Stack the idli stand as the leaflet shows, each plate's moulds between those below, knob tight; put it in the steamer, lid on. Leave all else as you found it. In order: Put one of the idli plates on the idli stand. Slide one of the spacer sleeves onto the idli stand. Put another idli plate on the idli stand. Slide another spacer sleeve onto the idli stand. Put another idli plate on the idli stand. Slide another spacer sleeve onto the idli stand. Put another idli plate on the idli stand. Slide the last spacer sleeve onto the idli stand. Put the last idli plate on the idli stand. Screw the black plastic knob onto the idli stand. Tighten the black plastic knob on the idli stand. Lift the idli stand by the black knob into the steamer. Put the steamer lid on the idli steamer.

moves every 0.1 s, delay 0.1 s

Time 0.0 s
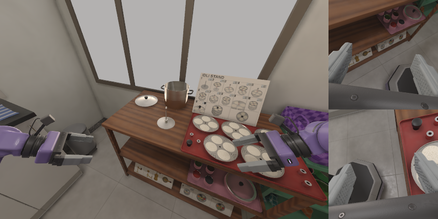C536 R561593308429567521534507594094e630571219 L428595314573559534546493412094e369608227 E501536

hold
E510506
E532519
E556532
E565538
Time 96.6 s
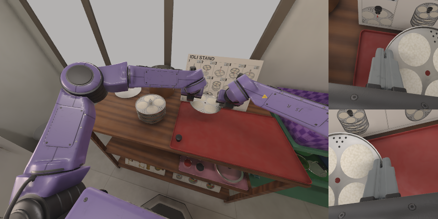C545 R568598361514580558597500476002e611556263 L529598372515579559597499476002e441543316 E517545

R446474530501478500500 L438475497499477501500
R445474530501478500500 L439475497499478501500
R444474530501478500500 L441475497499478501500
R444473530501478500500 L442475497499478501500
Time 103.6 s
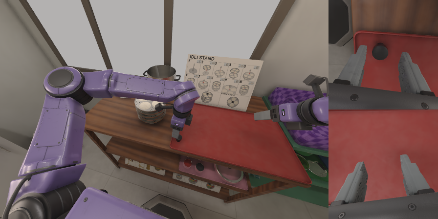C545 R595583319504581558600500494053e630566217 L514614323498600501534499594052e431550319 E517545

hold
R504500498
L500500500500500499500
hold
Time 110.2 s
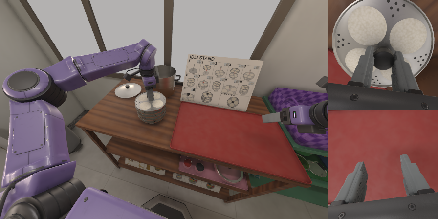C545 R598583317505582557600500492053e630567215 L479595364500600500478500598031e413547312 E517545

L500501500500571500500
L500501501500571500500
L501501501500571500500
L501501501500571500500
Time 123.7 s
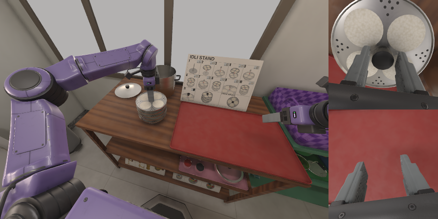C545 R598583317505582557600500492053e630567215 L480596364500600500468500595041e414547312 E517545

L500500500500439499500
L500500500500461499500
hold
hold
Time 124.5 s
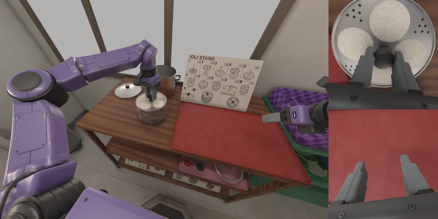C545 R598583317505582557600500492053e630567215 L480596364501600500417500556030e414548312 E517545

L500500499500513501500
L500500499500535501500
L500500499500556501500
L500500499500568501500
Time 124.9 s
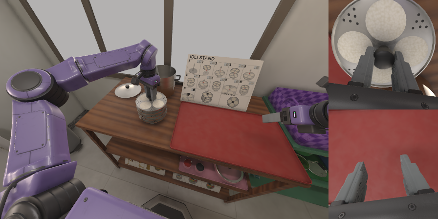C545 R598583317505582557600500492053e630567215 L480596364501600500437500577030e414547312 E517545

L500500500500572501500
L499500500501573501500
L499500500501573500500
L499500501501573500500
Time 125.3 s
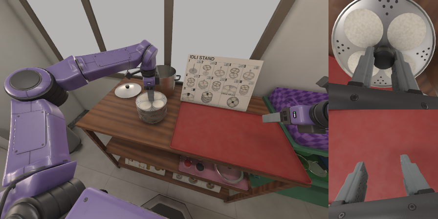C545 R598583317505582557600500492053e630567215 L480596364500600499513500599030e414546312 E517545

L499500501501573500500
L499500502501573500500
L500500502501574500500
L500500502501574500500
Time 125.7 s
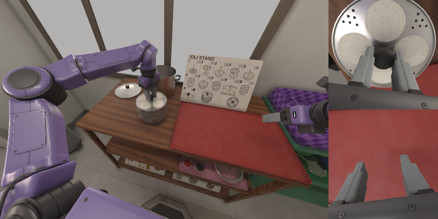C545 R598583317505582558600500492053e630567215 L480596364500600499581500558030e415545312 E517545

L500500502501574499500
L501500502501574499500
L501500502501574499500
L501500502501574499500
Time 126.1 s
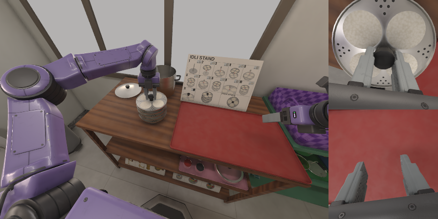C545 R598583317505582558600500492053e630567215 L480596364500600500598500479030e415544311 E517545

L501500501500573499500
L501500501500573499500
L502500500500573499500
L502500500500574499500
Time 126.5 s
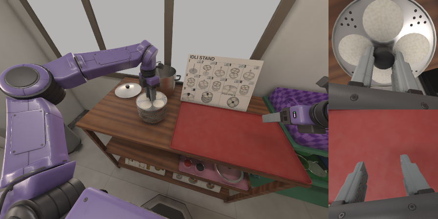C545 R598583317505582557600500492053e631567215 L480596364499600500551500414030e415544311 E517545

L502500500500574499500
L502500499500574499500
L502500499500574499500
L502500499500574500500
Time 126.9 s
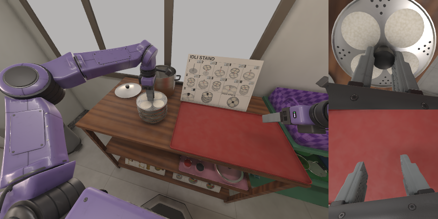C545 R598583317505582557600500492053e630567215 L480596364500600500481500402030e415543310 E517545

L501500499500574500500
L501500498500573500500
L501500498500573500500
L500500498500573500500
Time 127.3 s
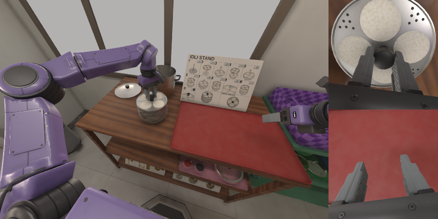C545 R598583317505582557600500492053e630567215 L480596364500600500410500457030e415543310 E517545

L500500499500562500500
L499500499500540500500
hold
hold
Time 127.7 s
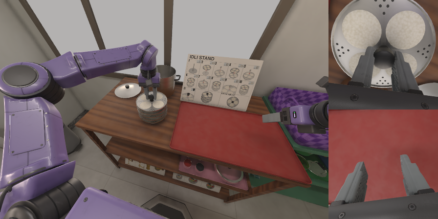C545 R598583317505582557600500492053e630567215 L480596364500600500400500510030e415543310 E517545

hold
hold
L499500500500500500500
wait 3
L499500500500499500511
hold
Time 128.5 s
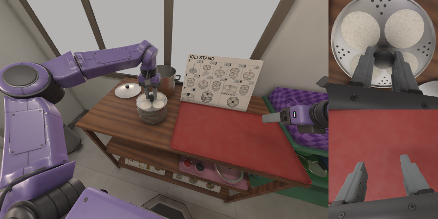C545 R598583317505582557600500492053e630567215 L480596364500600500401500512030e415543310 E517545

hold
hold
L500500500500498500500
L500500499500481500500
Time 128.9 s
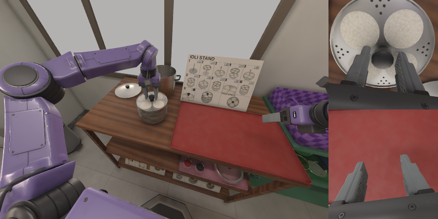C545 R598583317505582557600500492053e630567215 L480596364500600500401500511041e415543310 E517545

L499500499500458500500
L499500499500439500500
L499499500500430500500
L500500500500428500500
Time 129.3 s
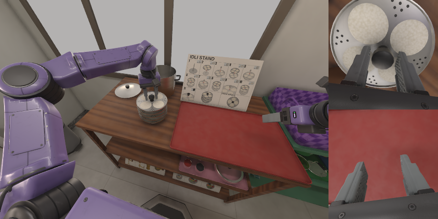C545 R598583317505582557600500492053e630567215 L480596364500600500410500457041e415543310 E517545

L500500500500427500500
L500500500500427500500
L500500500500426499500
L501499499500426499500
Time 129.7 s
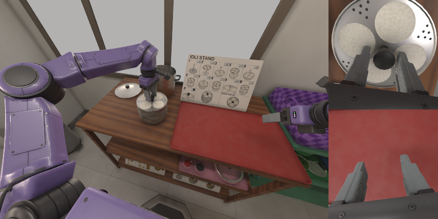C545 R598583317505582557600500492053e630567215 L480596364500600500460500408041e415543310 E517545

L501500499500427499500
L501500499500427500500
L500500500500427500500
L500500500500426500500
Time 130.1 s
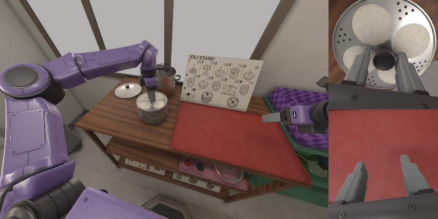C545 R598583317505582557600500492053e630567215 L480596364500600500541500409041e415543311 E517545

L500500500500426500500
L500500500500427500500
L500500500500427500500
L500500500500427500500
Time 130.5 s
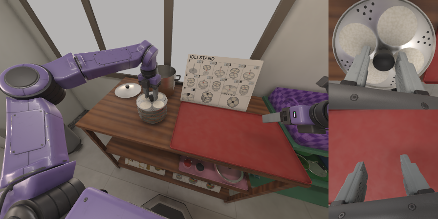C545 R598583317505582557600500492053e630567215 L480596364500600500598500478041e415544311 E517545

L500500500500426500500
L501500500500426500500
L501500500500427500500
L501500500500427500500
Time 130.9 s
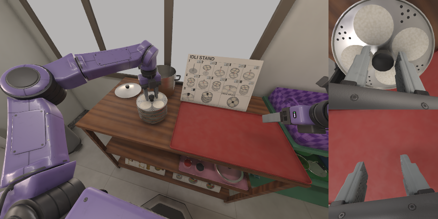C545 R598583317505582557600500492053e630567215 L480596364500600500587500549041e415544311 E517545

L500500500500427500500
L500500499500426499500
L500500499500426499500
L500500499500427500500
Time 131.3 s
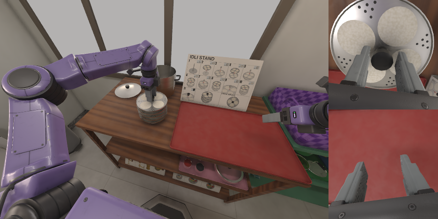C545 R598583317505582557600500492053e630567215 L481596364500600500513500599041e415545311 E517545

L500500500499427500500
L501500500499427500500
L501500500500428500500
L500500500500445500500
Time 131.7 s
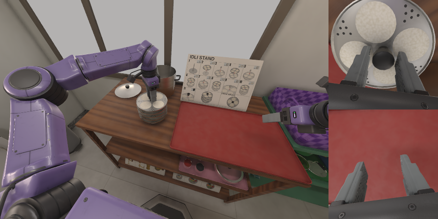C545 R598583317505582557600500492053e630567215 L481596364500600500436500577041e415546312 E517545

L500499500500467500500
hold
L500499500500496500460
hold
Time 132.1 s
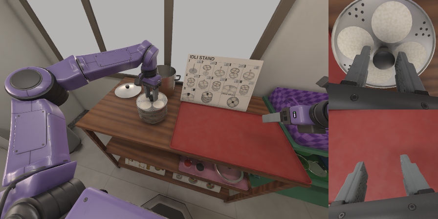C545 R598583317505582557600500492053e630567215 L481596364500600500417500556040e415546312 E517545

L500500499
hold
L500500499500502500500
L500500499500519500500
L500500499500542500500
L500500499500561500500
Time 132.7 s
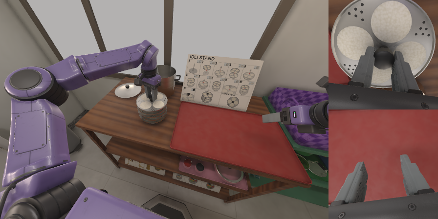C545 R598583317505582557600500492053e630567215 L481596364500600500423500563030e415546312 E517545

L500500499500570500500
L500500500500572500500
L500500500500573500500
L500500500500573500500
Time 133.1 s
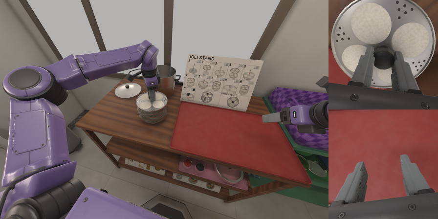C545 R598583317505582557600500492053e630567215 L481596364500600500488500599030e415545312 E517545

L500500501501574500500
L499500501501574500500
L500500501500574500500
L500500502500573500500
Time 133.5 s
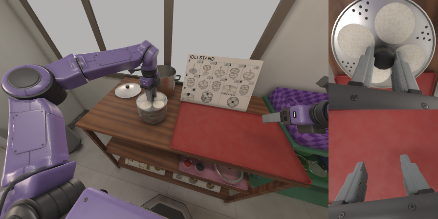C545 R598583317505582558600500492053e630567215 L481596363500600500565500576030e415544311 E517545

L500500502500573499500
L500500502500574499500
L501500501500574499500
L500500501500574499500
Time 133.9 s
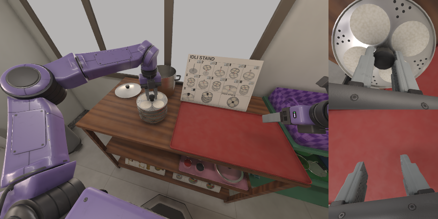C545 R598583317505582557600500492053e630567215 L481596364500600500600500503030e416544311 E517545

L501500501500573499500
L501500501500573499500
L501500500500574499500
L501500500500574500500
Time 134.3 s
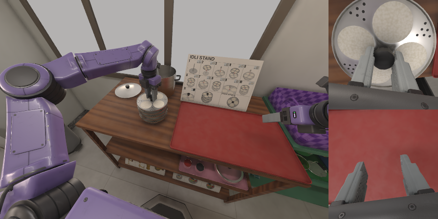C545 R598583317505582557600500492053e631567215 L481596364500600500570500429030e416543311 E517545

L501500500500574500500
L501500500500573500500
L502500499500574500500
L502500499500574500500
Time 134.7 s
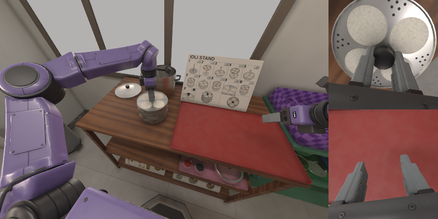C545 R598583317505582557600500492053e631567215 L480596364500600500495500400030e416543310 E517545

L502500499500574500500
L501500499500573500500
L500500499500573500500
L500500498500574500500
